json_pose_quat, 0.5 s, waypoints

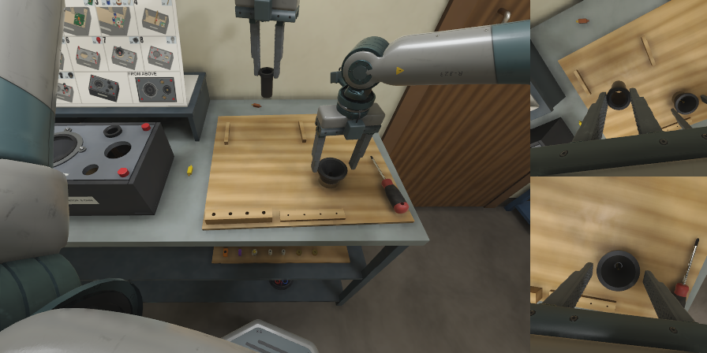R 579 3 875, -1 0 -100, 43 -90 0, 90. L 686 226 1036, 0 0 -100, 9 -100 0, 40. Base. Camera 129 27 1324, 60 22 -77, 34 -94 0
{"right": {"position": [0.579, 0.003, 0.875], "rotation": [0.000, 0.975, 0.221, -0.003], "gripper": 0.090}, "left": {"position": [0.686, 0.226, 1.036], "rotation": [0.001, -0.999, -0.045, 0.002], "gripper": 0.040}, "base": [0.000, 0.000, 0.000]}

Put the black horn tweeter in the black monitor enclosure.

{"right": {"position": [0.579, 0.004, 0.862], "rotation": [-0.001, 0.976, 0.218, -0.001]}, "left": {"rotation": [-0.002, -0.999, -0.043, 0.000], "gripper": 0.030}}
